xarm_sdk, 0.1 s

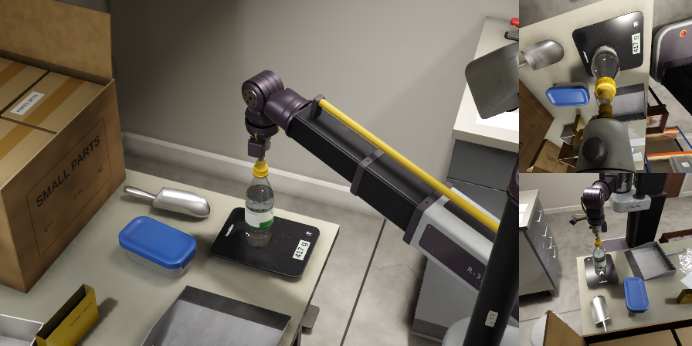R 340 668 235, 0 0 -100, 0 -100 0, 0. Camera -874 255 1306, 72 25 -65, 34 -94 2
arm.set_servo_cartesian([339.5, 668.2, 234.9, 180.0, 0.0, 0.0])
arm.set_gripper_position(0)

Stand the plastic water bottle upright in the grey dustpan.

arm.set_servo_cartesian([339.6, 668.3, 235.0, 180.0, 0.0, 0.0])
